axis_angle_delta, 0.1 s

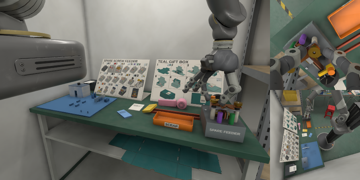R 482 -390 954, 0 0 -100, 60 80 0, 32, tips 0 -29 176, 30 115 164, 0 26 178, -30 111 167. Base. Camera -98 -325 1130, 87 40 -27, 42 -91 -1

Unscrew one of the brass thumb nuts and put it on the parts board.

position: 0.1 -0.1 0.1; rotation: 0.00 0.00 -1.00 28.1; gripper: 3.1; thumb: 0.0 0.1 0.0; index: 0.0 0.8 -0.7; middle: 0.0 0.1 0.0; ring: 0.0 1.2 -0.9
base: 0.0 0.0 0.0
